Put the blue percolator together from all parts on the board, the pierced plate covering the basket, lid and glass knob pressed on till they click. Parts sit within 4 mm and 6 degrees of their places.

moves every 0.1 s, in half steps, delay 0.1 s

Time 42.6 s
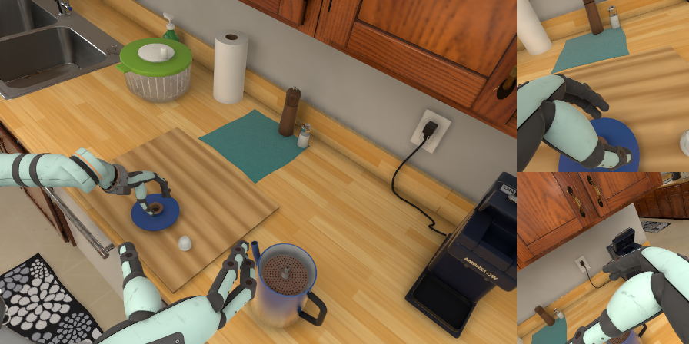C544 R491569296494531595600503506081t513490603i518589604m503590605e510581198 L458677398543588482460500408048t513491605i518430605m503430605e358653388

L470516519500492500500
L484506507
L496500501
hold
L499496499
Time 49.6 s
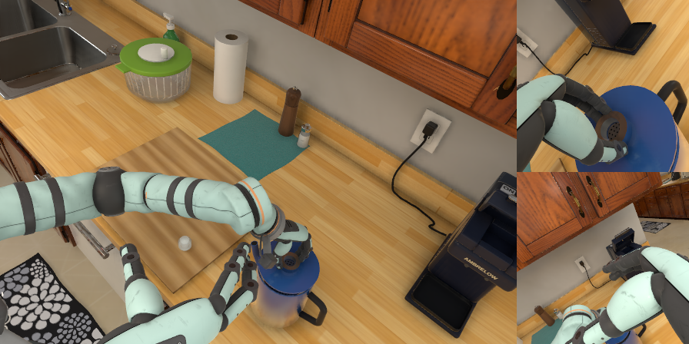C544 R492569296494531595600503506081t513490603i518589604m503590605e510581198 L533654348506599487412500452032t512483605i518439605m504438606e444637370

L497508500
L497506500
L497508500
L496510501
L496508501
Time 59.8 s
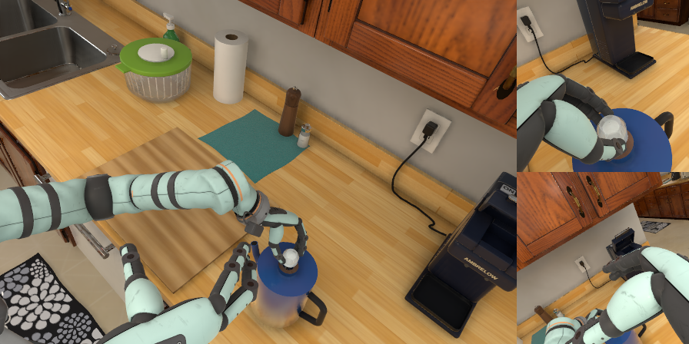C544 R492569296494531595600503506081t513490603i518589604m503590605e510581198 L532650349528586458417500445026t512481604i518442606m503442605e436647374

L497506500
L497508500
L497508500
L497506500
L496504499t502492498i499506498m500502499
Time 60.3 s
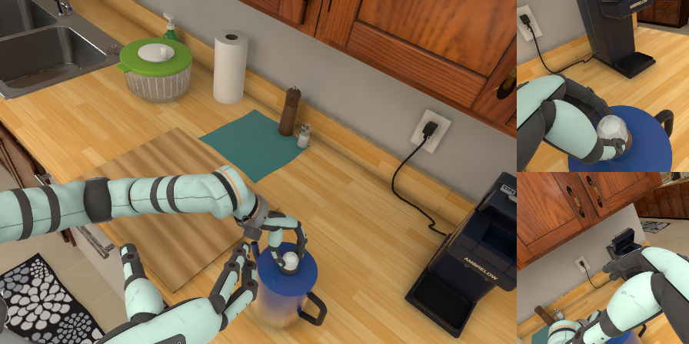C544 R492569296494531595600503506081t513490603i518589604m503590605e510581198 L532652349529586458417501445026t512481604i518442606m503442605e436649374

L496502499t501497500i500502500m500501500
Lt500501500i500499500m500499500
Li500499500m500499500
Lt500502500i500498500m500498500
Lt500502500i500498500m500497500
Lt500506500i500493500m500494500
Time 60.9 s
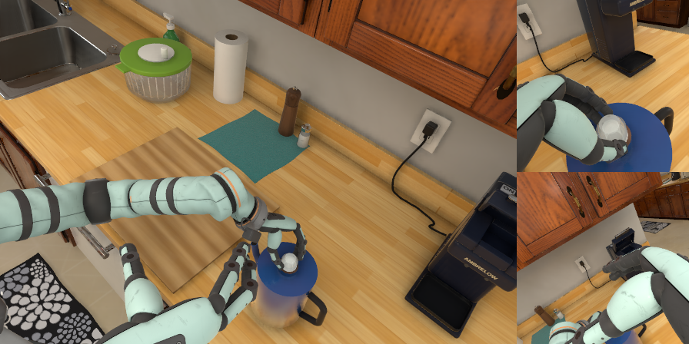C544 R491569296494531595600503506081t513490603i518589604m503590605e510581198 L532653349529586458417501445030t513483604i518440606m503440605e435649374

Lt500504500i500494500
Li500496500
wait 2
L497496500
L497494500501500501500
L499488499510500507500
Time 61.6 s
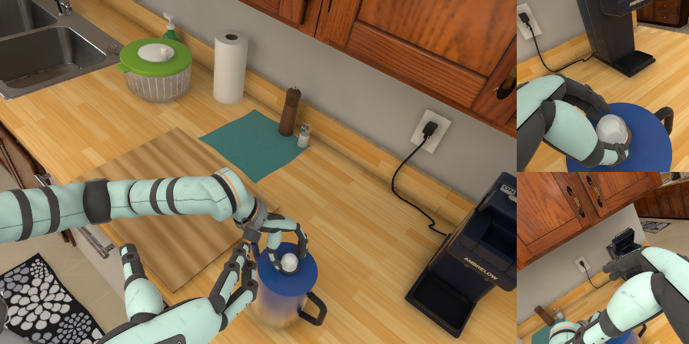C544 R491569296494531595600503506081t513490603i518589604m503590605e510581198 L532653349529586458417501445040t513487604i518434606m503435605e435649374

L499482496518500513500
L499478493524500515500
L499478493526500517500t500496500i500504500m500503500
L499480493527500518500t500494500i500506500m500505500
L500482494527500518500i500506500
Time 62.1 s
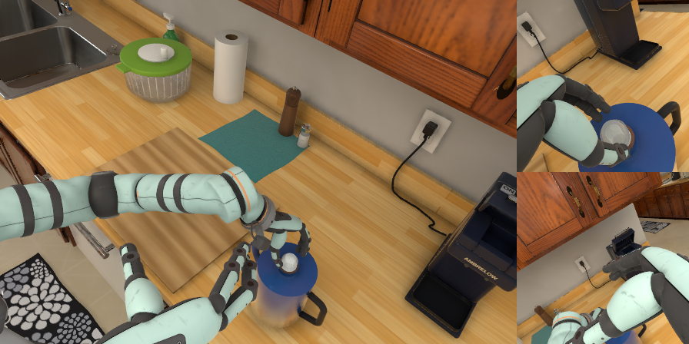C544 R492569296494531595600503506081t513490603i518589604m503590605e510581198 L532650348519594473416501445039t513486604i518435606m503435605e441641372

L499482496526500517500t500495500i500507500m500505500
L499486496520500514500t500496500i500507500m500505500
L497492497511500508500t500496500i500507500m500505500
Lt500496500i500507500m500505500
Lt500496500i500507500m500505500
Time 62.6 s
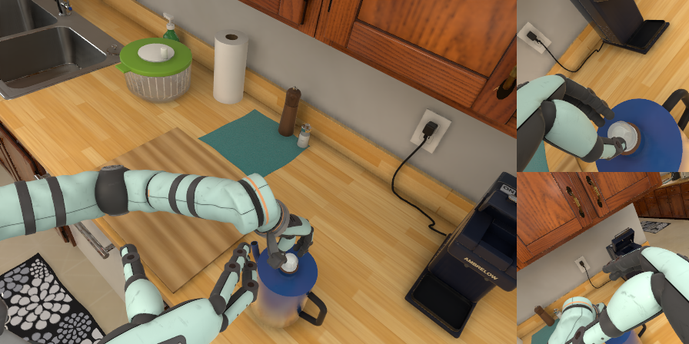C544 R492569296494531595600503506081t513490603i518589604m503590605e510581198 L532647348505600492416500445022t513479605i518445606m503443605e448633367

Lt500496500i500507499m500505500
Lt500496500i500507499m500505500
Lt500495500i500506500m500505500
Lt500495500i500505500m500505500
Lt500495500m500505500
